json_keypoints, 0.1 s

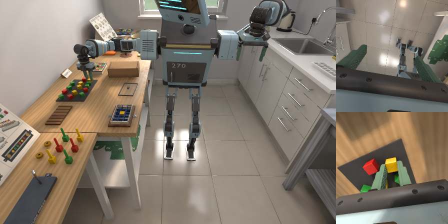R 125 -693 37, -1 1 -100, 12 99 1, 25. L 332 320 299, 0 0 -100, 0 -100 0, 110. Base. Camera 1331 -51 675, -80 -5 -60, -6 100 1
{"right": {"points": [126.6, -693.5, 156.9, 122.4, -714.7, 36.7, 127.7, -670.5, 37.0]}, "left": {"points": [331.9, 319.8, 419.0, 331.9, 254.8, 299.0, 331.9, 384.8, 299.0]}, "base": [0.0, 0.0, 0.000]}

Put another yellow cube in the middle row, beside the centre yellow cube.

{"right": {"points": [126.6, -693.5, 164.9, 122.5, -713.8, 44.8, 127.6, -671.4, 45.0]}, "left": {"points": [331.9, 319.8, 419.0, 332.0, 254.8, 299.0, 332.0, 384.8, 299.0]}, "base": [0.2, -0.1, 0.000]}
